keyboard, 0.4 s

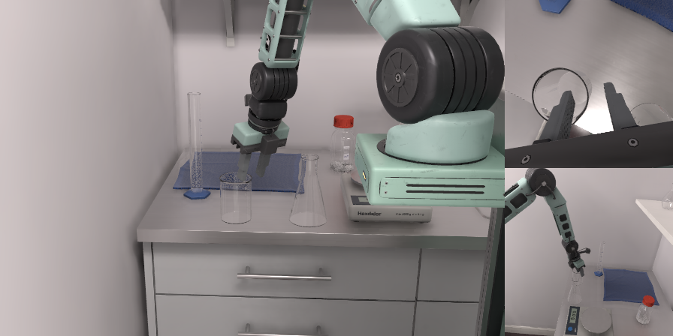R -3 406 1215, -20 94 28, 83 0 56, 38. Camera 509, 0 31 95, 100 0 0

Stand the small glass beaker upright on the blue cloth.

> a3 f15 w3
